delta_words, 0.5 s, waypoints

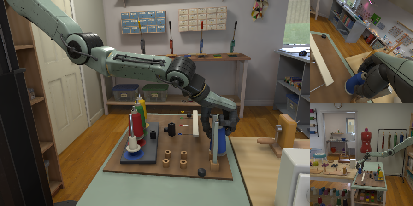R 200 334 681, 9 100 3, 95 -9 29, 37, tips 20 27 149, 31 82 150, 8 84 150, -13 49 74. Camera 1282, -1 31 95, 100 4 0

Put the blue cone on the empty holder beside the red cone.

R up 37 close 15t501509498i499495499m500496499r500501495
